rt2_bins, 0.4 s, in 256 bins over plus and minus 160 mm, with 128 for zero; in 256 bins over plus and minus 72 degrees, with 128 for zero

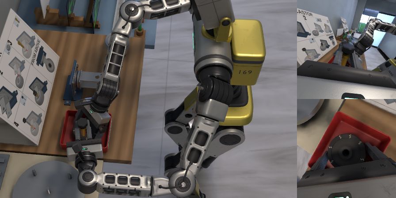R 484 202 20, 39 32 -87, 63 -78 0, 110. L 475 275 184, 18 -98 0, -98 -18 0, 23. Base. Camera 273 1144 1576, -1 -58 -82, -100 -3 3

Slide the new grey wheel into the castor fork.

0 128 128 164 128 128 127 0 128 128 128 128 128 128 225 128 128 128
